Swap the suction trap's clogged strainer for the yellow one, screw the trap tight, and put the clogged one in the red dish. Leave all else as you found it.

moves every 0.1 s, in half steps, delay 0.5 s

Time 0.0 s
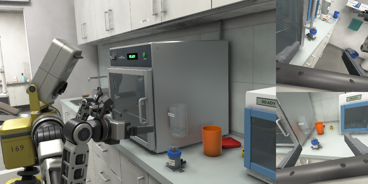C508 R496556441573517566568496427110e441617402 L461576555568523431430495429110e384622607

hold
R500496500 L500496500
R500484500e500484500 L500484500e500484500
R500468500e499468501 L500468500e499466499
R500454500e501454499 L500454500e501456501
R500446500e504448493 L500446500e509450506
R500452500e503452497 L500452500e504454504
R500458500e500458500 L500458500e500458500
R500460500e500460500 L500460500e499460499
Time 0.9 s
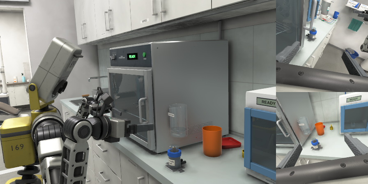C508 R496552441573517566568496427110e441613402 L461572555568523431430495429110e384619607

R500460500e500460500 L500460500e499460499
R500460500e500460500 L500460500e499460499
R500462500e499462501 L500462500e497462497
R500472500e494472509 L500472500e490468493
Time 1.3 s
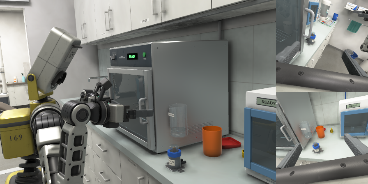C508 R496542441573517566568496427110e442603401 L461561555568523431430495429110e385608608

R500488500e494486509 L500488500e490482493
hold
hold
hold
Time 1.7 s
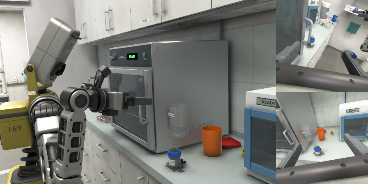C508 R496533441573517566568496427110e441594401 L461553555568523431430495429110e385599608

L500498500
L496498501
L475492512504508504500
L448486525510516510500
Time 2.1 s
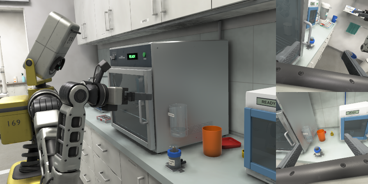C508 R496532441573517566568496426110e441593402 L461551555568523431430495429110e384597607

L444486526510516510500
L456490519510512507500
L476494510
L492498503501502501500
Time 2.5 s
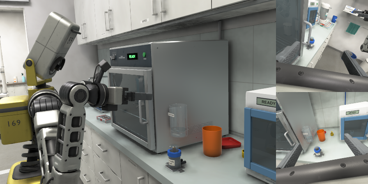C508 R496531441573517566568496427110e441592402 L458550556567525430428495431110e383596608

hold
hold
hold
B504500507
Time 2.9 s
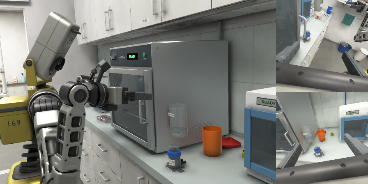C508 R496531441573517566568496427110e441592402 L449548561559533426423496437110e380591613

B510500522
R503500503 B518501538
B525501551
L500500503 B530501561
R503500503 B533502568
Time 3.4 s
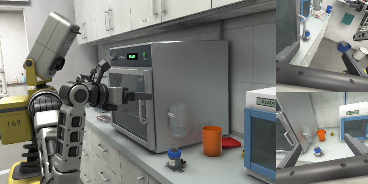C508 R497531442572517567568496427110e442592403 L449548561559533426423495436110e380591613

B534502569
B532502567
B529502560
B524502550
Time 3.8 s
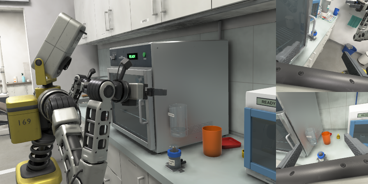C508 R513531463562517577578496438110e464592416 L448548574569533436433495426110e372591616

B517501536
R499500496 B509500520
hold
L500500497
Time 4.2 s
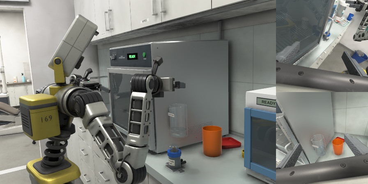C508 R531531497545517587589496455110e492592441 L445548592581533451449495414110e362591617

L501500499
R500500500
hold
hold
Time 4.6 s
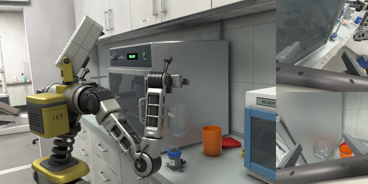C508 R535531509539517591592496461110e501592451 L442548598584533457456495410110e358591617

R516496501494506509474
R533492504489512517500
R545500505485516521500
R551514505482518524500
R547530503482520527500
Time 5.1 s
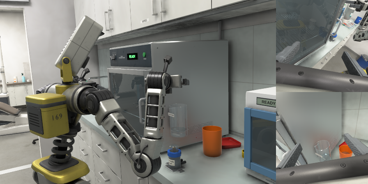C508 R535531508539517590592496461110e500592450 L443548598584533457456495411110e358591617

R540540502482522527500
R534546499482522524500
R530550498482520524500
R527554498482520524500
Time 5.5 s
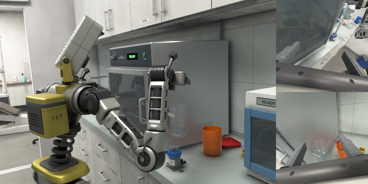C508 R543531509544530584588504453084e505582444 L443548598584533457456495411110e358591617

R524554498482522524500
R520556497482522524500
R517558497482522524500
R511558497485522524500
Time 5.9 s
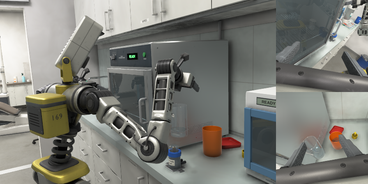C508 R551540510548550572578513438084e506575440 L443548598584533457456495411110e358591617

R506558497485522524500
R501558496485522524500
R494558494483522523500
R486558495483524523500
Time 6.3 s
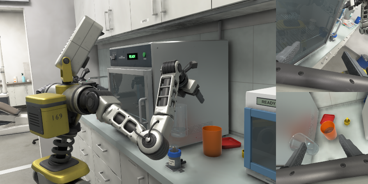C508 R556553509547568556564517425084e507570438 L443548598584533457456495411110e358591617

R477556495485524524500
R470552493488524524500
R465548494488524524500
R459544494486524526500
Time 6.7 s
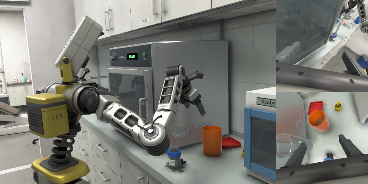C508 R557565508541582539546518413084e509565437 L443548598584533457456495411110e358591617

R455542492486524526500
R452540492488524524500
R450538494488524524500e507474501
R453538494488524524500
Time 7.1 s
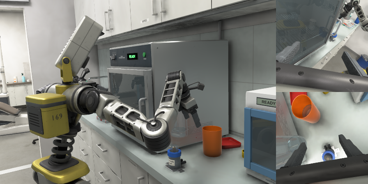C508 R552578507531592523526515405084e510561436 L443548598584533457456495411110e358591617

R456538494489522523500
R467528496493518518500
R479520499496512513500
R490510499
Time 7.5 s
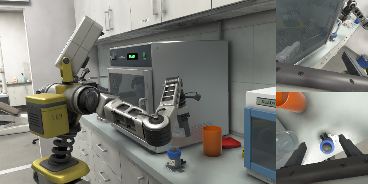C508 R542587505516598509506508401084e511557436 L443548598584533457456495411110e358591617

hold
R500500500500500500500
hold
R501504501500500500492
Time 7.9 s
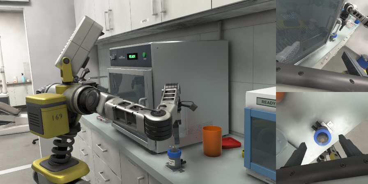C508 R533594504502600501490501401084e512554437 L443548598584533457456495411110e358591617

R499526504
R494552506
R496564504
R499560501
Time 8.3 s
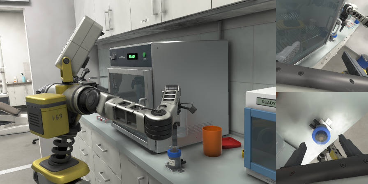C508 R533595504500600500489500401084e512554437 L443548598584533457456495411110e358591617

R500546500
R500530500
R500514500500500500500
hold
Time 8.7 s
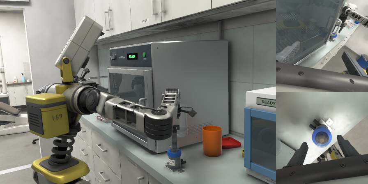C508 R532602505500600500489500401076e511555436 L443548598584533457456495411110e358591618

R500500500
R500500500500500500460
R500500500500500500460
R500500500500500500460
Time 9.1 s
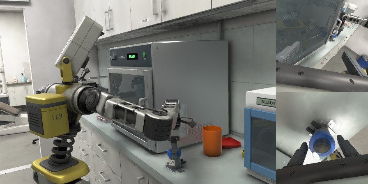C508 R532611505500600500489500401076e511556436 L443548598584533457456495411110e358591618

R500500500500500500490
R500500500500492500490
R500500500500458500490
R500500500500420500500
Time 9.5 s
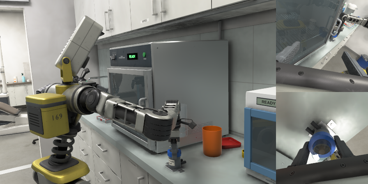C508 R532611505500600500489500401058e511556436 L443548598584533457456495411110e358591617

R500500500500402500500e503486500
R500500500500398500500
R500500500500396500500
R500500500500412500510
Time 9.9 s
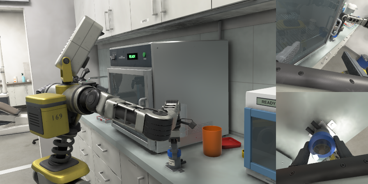C508 R532611505500600500502500400058e511555436 L443548598584533457456495411110e358591617

R500500500500486500508
R500500500500566500500
R500500500500604500500
R500500500500612500500
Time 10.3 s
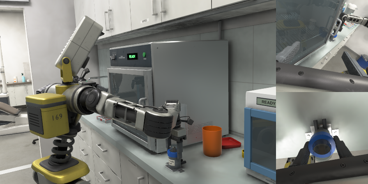C508 R532611505500600500570500429058e511554436 L443548598584533457456495411110e358591618

R500500500500612500500e501496501
R500500500500610500500
R500500500499610501500
R500500500500612500500
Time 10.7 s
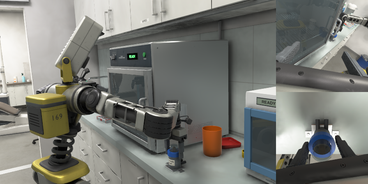C508 R532611505500600500548500412066e511555436 L443548598584533457456495411110e358591618

R500500500500612500500
R499500501500610500500
R501500501500610500500
R500500500500596500460
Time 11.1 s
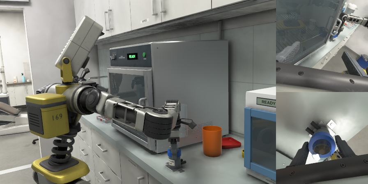C508 R532611505500600500467500406066e511555436 L443548598584533457456495411110e358591618

R500500500500518500460
R500498500500436500490e503488500
R500498500500396500490
R500498500500388500490
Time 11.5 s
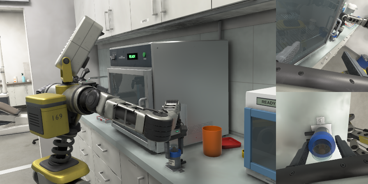C508 R532611505500600500408500461066e511557436 L443548598584533457456495411110e358591618

R500498500500388500500
R500498500500390500500
R500498500500390500500
R500498500500388500500
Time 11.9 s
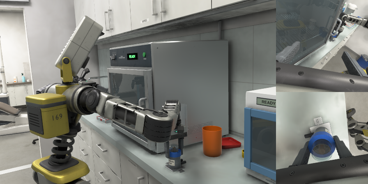C508 R532611505500600500421500439058e511556436 L443548598584533457456495411110e358591618

R501498501500388500500e503488500
R501498501500390500500
R501498501500390500500
R501498501500404500510
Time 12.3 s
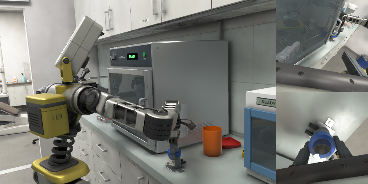C508 R532611505500600500492500400058e511555436 L443548598584533457456495411110e358591618

R501498501500480500508
R500500500500564500500e501494501
R499502499500604500500
R500500500500612500500
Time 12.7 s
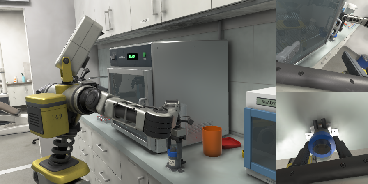C508 R532611505500600500568500427058e511554436 L443548598584533457456495411110e358591617

R500500500500612500500
R500500500500610500500
R500500500500610500500
R500500500500612500500
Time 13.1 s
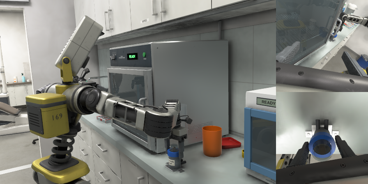C508 R532611505500600500548500412066e512553436 L443548598584533457456495411110e358591617

R500500500500612500500e500502500
R500500500500610500500
R500500500499610501500
R500500500500596500460
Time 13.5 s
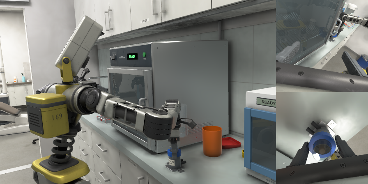C508 R532611505500600500467500406066e511555436 L443548598584533457456495411110e358591617

R500500500500518500460
R500500500501436501460
R500500500500396500500
R499500499500390500500
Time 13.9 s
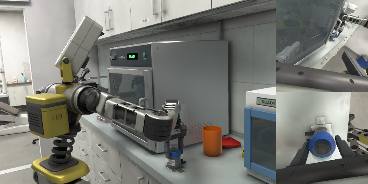C508 R532611505500600500408500461066e511556436 L443548598584533457456495411110e358591618

R500500500500390500490e503488500
R500500500501388499490
R500500500501388499490
R500500500500388500500
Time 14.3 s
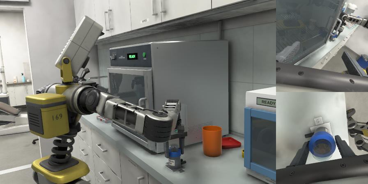C508 R532611505499600500421499439058e511556436 L443548598584533457456495411110e358591618

R500500500500390500500
R500500500501390501500
R500500500501388501500e500496500
R500500500501396501500
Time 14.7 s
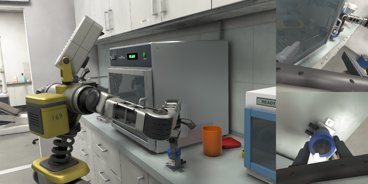C508 R532611505500600499492499400058e511555436 L443548598584533457456495411110e358591617

R499500501501436501500
R499500501501476501500
hold
hold
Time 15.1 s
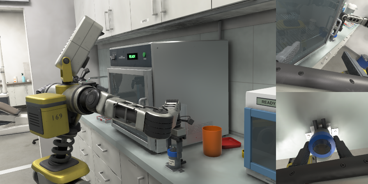C508 R532611505500600499568500427058e512554436 L443548598584533457456495411110e358591617

R500500500501548501510
R499500501501594501508
R500500500500610500500e501496501
R500500500500610500500
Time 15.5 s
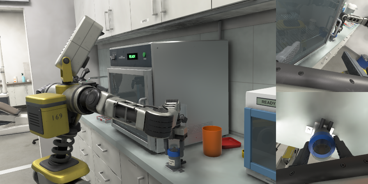C508 R532611505500600499587500450058e512553436 L443548598584533457456495411110e358591617

R500500500500610500500
R501500501500612500500
R501500501500612500500
R500500500500610500500
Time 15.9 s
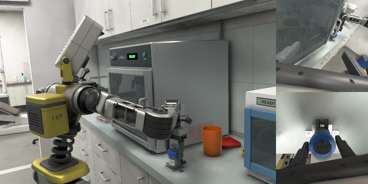C508 R532611505500600500548500412066e512554436 L443548598584533457456495411110e358591617

R499500499500610500500e500502503
R500500500500610500500
R500500500500610500500
R500500500500596500460
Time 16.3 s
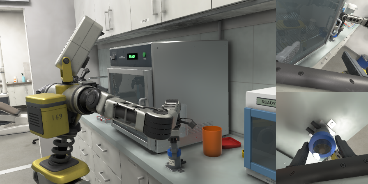C508 R532611505500600500467500406066e511555436 L443548598584533457456495411110e358591617

R500500500499520501460
R500500500499436501460
R500500500500396500490
R500500500500388500490
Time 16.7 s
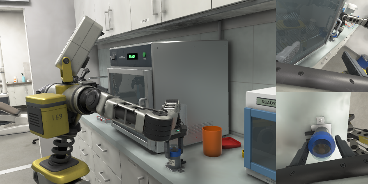C508 R532611505500600500408500461066e511556436 L443548598584533457456495411110e358591618

R500500500500388500490
R500500500500388500500e503486500
R500500500500390500500
R500500500500390500500
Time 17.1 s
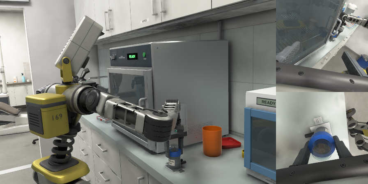C508 R532611505500600500421500439057e511556436 L443548598584533457456495411110e358591618

R501500501500388500500
R501500501500388500500
R501500501500390500500
R501500501500404500510
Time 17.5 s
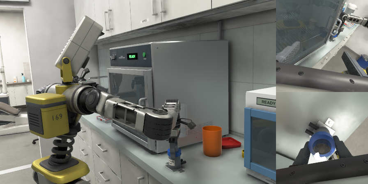C508 R532611505500600500492500400057e511554436 L443548598584533457456495411110e358591618

R501500501500480500509
R500500500500564500500
R499500499500604500500e500496500
R500500500500612500500
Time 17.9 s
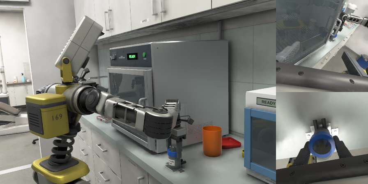C508 R532611505500600500568500427057e511554436 L443548598584533457456495411110e358591618

R500500500499612501500
R500500500500610500500
R500500500500610500500
R500500500500612500500
